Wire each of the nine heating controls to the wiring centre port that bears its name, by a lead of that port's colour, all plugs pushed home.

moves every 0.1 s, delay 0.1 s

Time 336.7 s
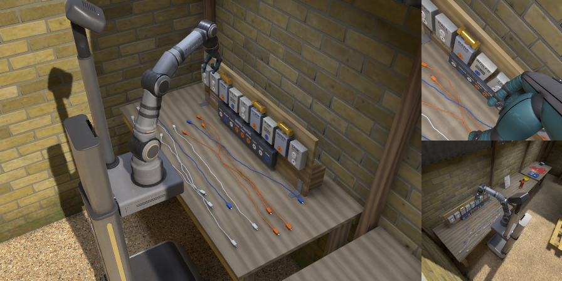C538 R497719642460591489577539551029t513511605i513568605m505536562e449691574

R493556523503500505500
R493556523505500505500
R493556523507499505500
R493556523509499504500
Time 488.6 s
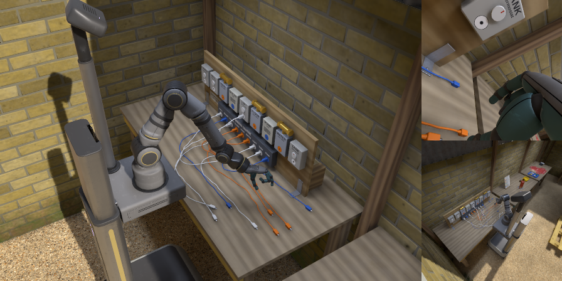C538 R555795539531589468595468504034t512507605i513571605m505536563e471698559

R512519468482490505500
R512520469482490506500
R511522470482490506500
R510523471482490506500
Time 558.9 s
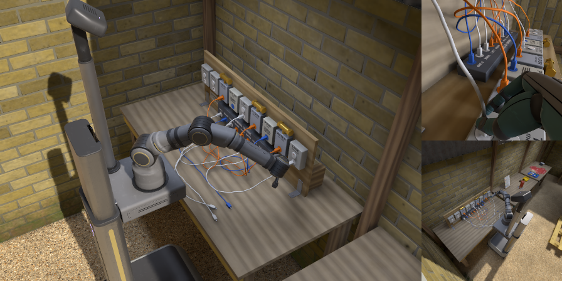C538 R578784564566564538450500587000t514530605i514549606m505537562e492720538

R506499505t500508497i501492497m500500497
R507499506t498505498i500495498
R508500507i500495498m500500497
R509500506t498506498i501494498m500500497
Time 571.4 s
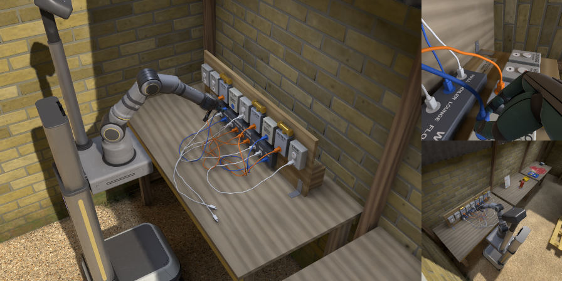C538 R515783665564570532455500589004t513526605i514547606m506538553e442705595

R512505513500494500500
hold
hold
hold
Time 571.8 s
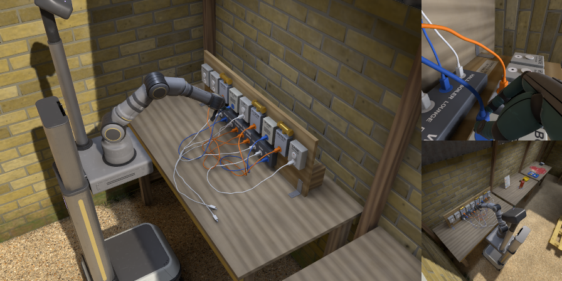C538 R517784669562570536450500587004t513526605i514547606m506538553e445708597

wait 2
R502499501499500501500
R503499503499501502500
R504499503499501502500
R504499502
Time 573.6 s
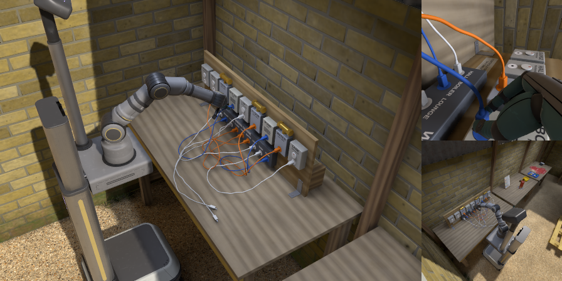C538 R520784671561571534451500587004t515526604i514547605m506538553e446710600

R510500500i505473485m500501500
R513500501m500500499
R515500502
R515500503i505472484
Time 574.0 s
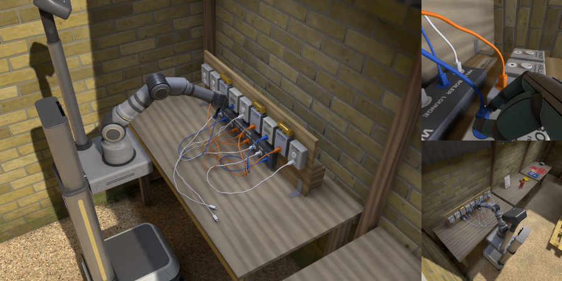C538 R521783671560572535450500587003t516527604i514547605m506538553e447712601

R515501503
hold
hold
hold
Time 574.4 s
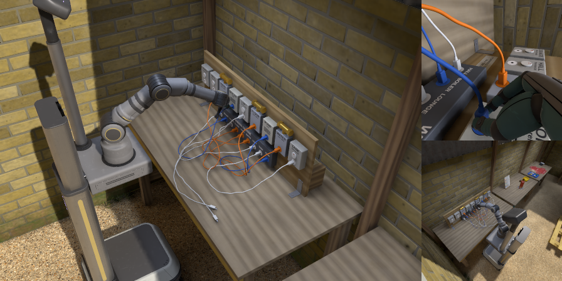C538 R522784671560572535450500587003t518527604i515547605m506538553e448713601

R506500501t499515495i502485494
R502500501t500501500i500499500
R500500500500501500500t500499500i499501500
R499500499t499499500i499502500
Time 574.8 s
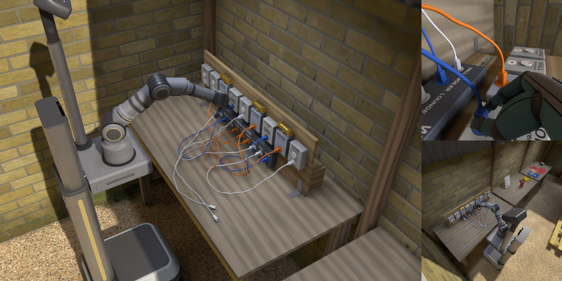C538 R522783671561572534451500587005t518525605i515548606m506538553e447712601

R499500498t499499499i499502499
R496499497t500498500i500503500
R490492494t498492500i499511500m500499504
R483484489t497488500i499516500m500500505
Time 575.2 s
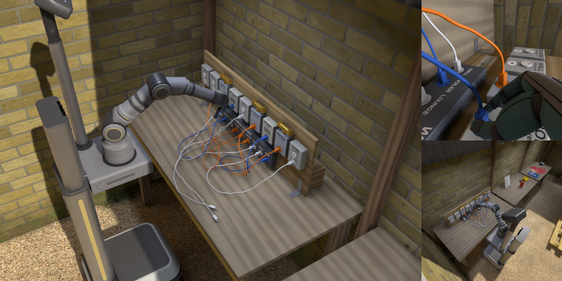C538 R520783670561572534451500587010t517522604i514552606m506537553e446710600

R477477482500501500500t497484500i499518500m500500506
R474477474500503500500t497489500m500500505
R475482463500506499500t498494500i499507500m500500504
R479490452500509499500m500500503
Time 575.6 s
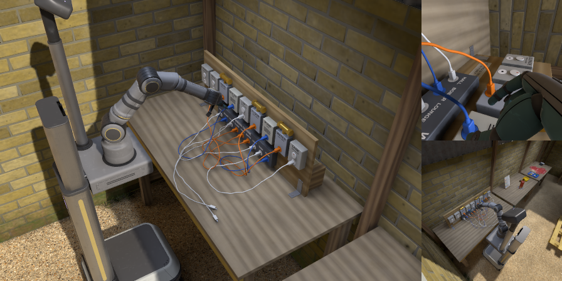C538 R511775661562571532454500589033t514508605i513570606m506537560e436699595

R482497444500511499500t499500500
R484501441500513499500m500500502
R486505440500513499500
R488507440499513499500
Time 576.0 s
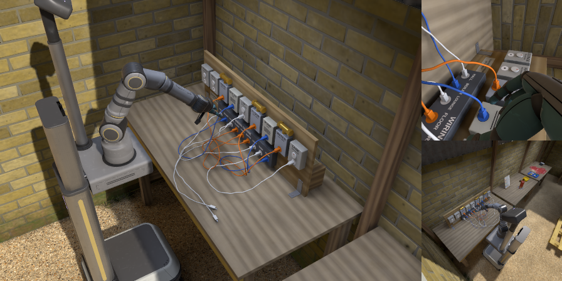C538 R505774639568570522469501595033t513508604i513571606m506537562e424692589

R490511440499513499500
R492513441500514499500
R493517441500514499500
R495519442500513499500
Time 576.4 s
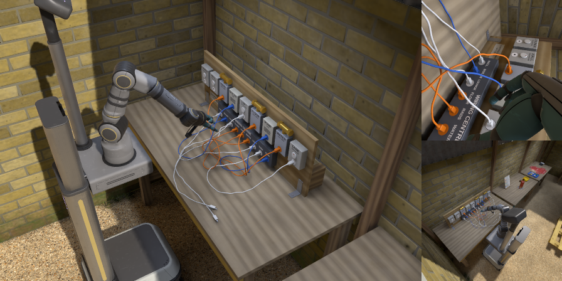C538 R502779617572569510486501599033t513508604i513571606m506537563e418690585

R496522443499513499500
R497523444500514499500
R497524444500514499500e511506481
R498524443500513499500
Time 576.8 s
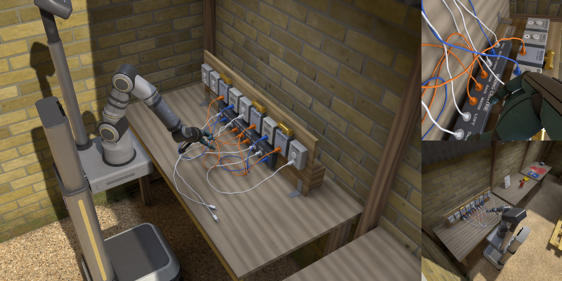C538 R501788595574567497503501600033t513508604i513571606m506537563e421692580

R498524443499513499500
R498524444499513499500
R498524445500514499500
R498525445500514499500
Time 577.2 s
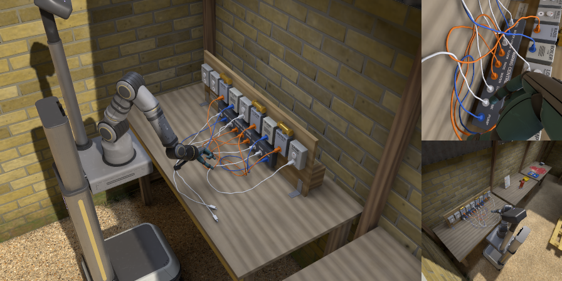C538 R501797573573566485520501598033t513508604i513571606m506537563e427696572

R498526447500513499500
R498528450499513499500
R497531455499512499500
R497532460500512499500
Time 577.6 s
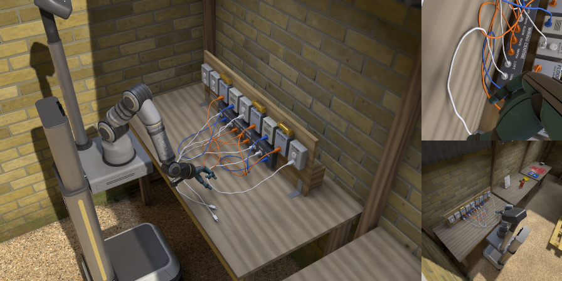C538 R500806556571565474534501594033t513508604i513571606m506537563e432701565

R497530468500510499500
R498524476500508499500
R499515487
R500506495499502500500
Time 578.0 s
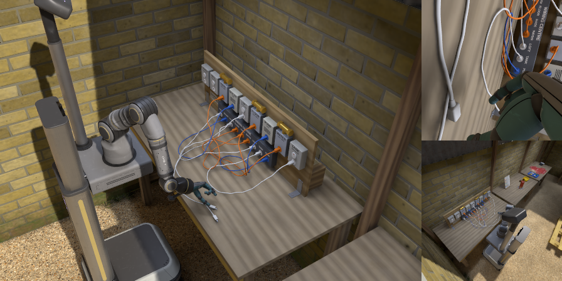C538 R499817543568564465545500589033t513508604i513571606m506537563e438711557

hold
hold
hold
hold
R502503500t500506500i500496500
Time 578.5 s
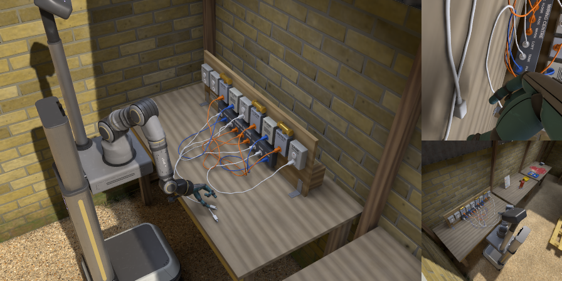C538 R499817543568564465546500589033t513508604i513571606m506537563e438711557

R503507500t500511500i500490500
R504509500t500512500i500489500
R505508500t500511500i500488500
R504507499t500506499i501492499m500500499
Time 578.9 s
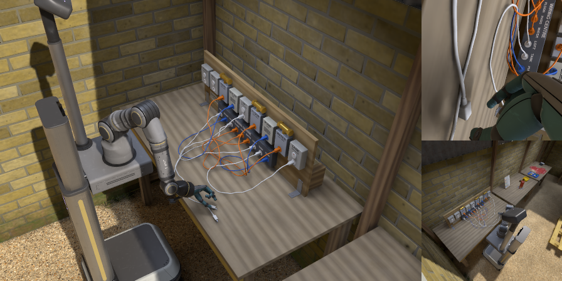C538 R500819543568564465546500589019t513518605i513561606m506537563e439713556

R503505499t500499500i500497500
R502504500t499500500i500498500
R502503500t500509498i501489497m500500499
R501506500t500501500i500499500m500500501
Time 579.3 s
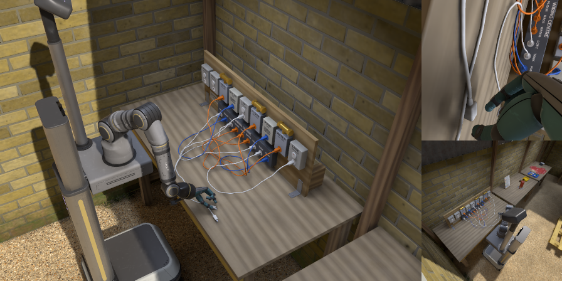C538 R501822543568564465546500589011t513522604i513554605m506537562e441716555

R500509500t500501500
R500511501
R500509501
R500506501
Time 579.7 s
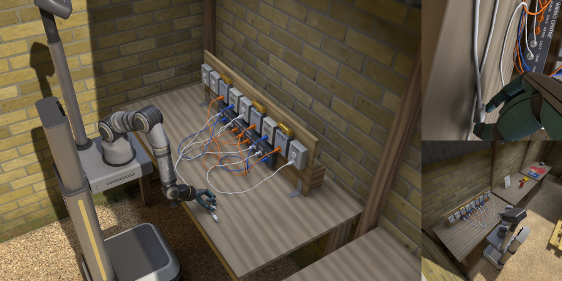C538 R501825543568564465546500589010t513523604i513555606m506537563e442719554

R499504501
R496502502
R493500504
hold
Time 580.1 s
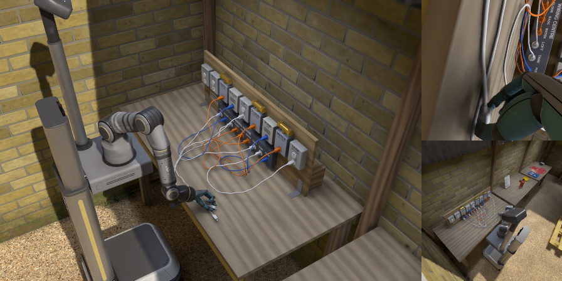C538 R500826543568564465546500589010t512523604i513555606m506537563e442719554

R497499502
hold
hold
hold
Rt500504500i500494500
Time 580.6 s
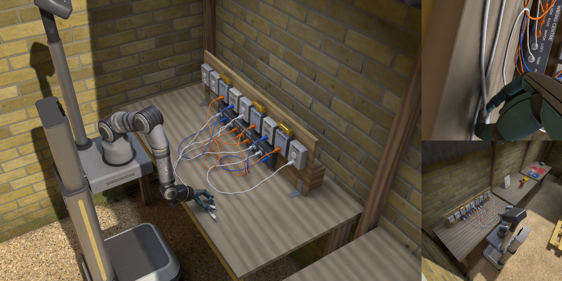C538 R499826544568564465546500589010t512523604i513555606m506537563e442719554

hold
Rt500504500i500494500
Rt500504500i501494500
Rt501502500i501495499m500500499
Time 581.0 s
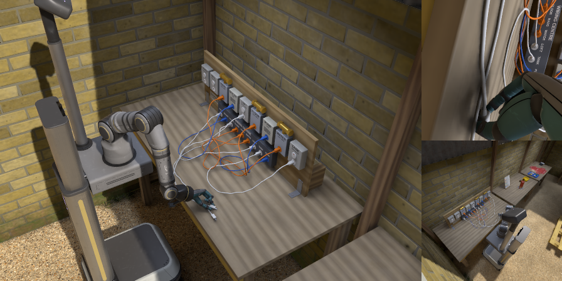C538 R499826544568564465546500589005t512526605i513550606m506537563e442719554

Rt501507498i502490497m500500498
Rt501513496i502486495m500500497
hold
Rm500500497
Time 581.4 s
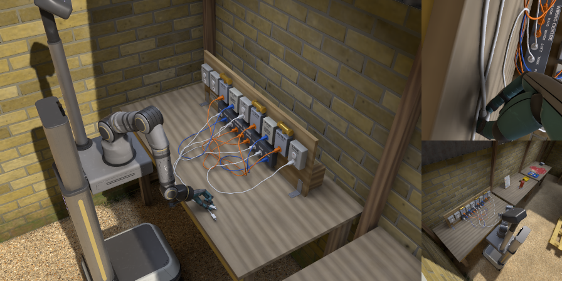C538 R499826544568564465546500589004t512526604i513548606m506537560e442719554

hold
R501499500m500500497
R501496500
R501490500
R500484501m500500497
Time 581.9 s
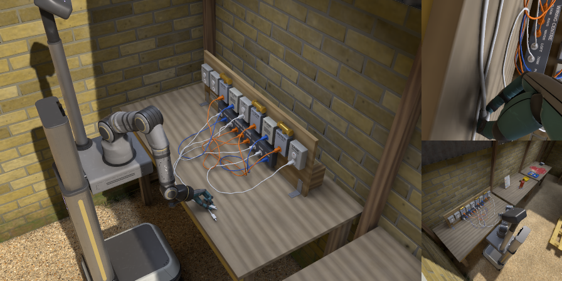C538 R499825544568564465546500589004t512526604i513548606m506537557e442717554

R500479501
R500476501
R500480500m500500498
R500488500
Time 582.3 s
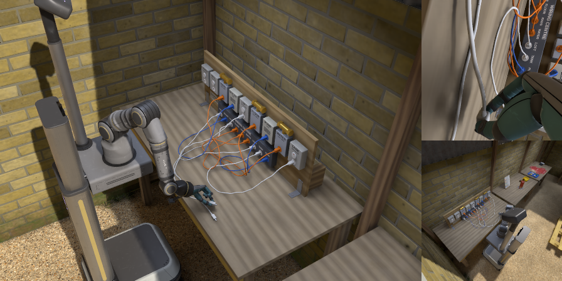C538 R499817544568564465546501589004t512526604i513548606m506537554e438711557

hold
hold
hold
R503490507500498500500
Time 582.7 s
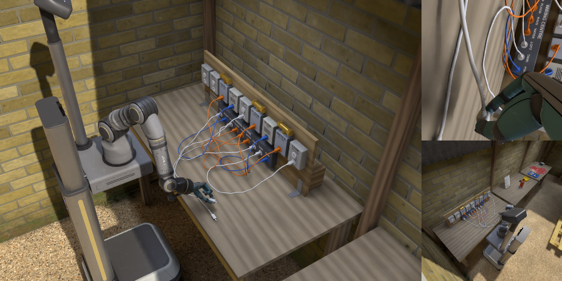C538 R499816544568564465546500589004t512526604i513548606m506537553e438710558

R505478514500496500500
R508464524500494500500
R509455530500492500500
R510450534500490500500
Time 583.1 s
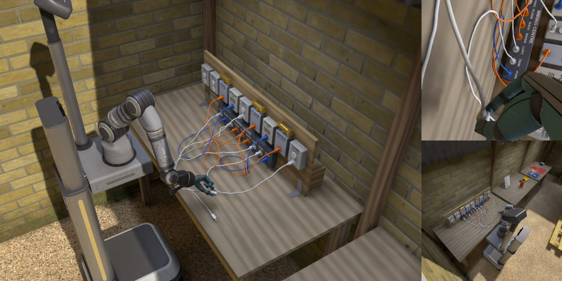C538 R501806550570564468541500591004t512526604i513548606m506537553e435705562

R510449537500490501500
R508452541501490501500
R506457547501489500500
R502466553500489500500
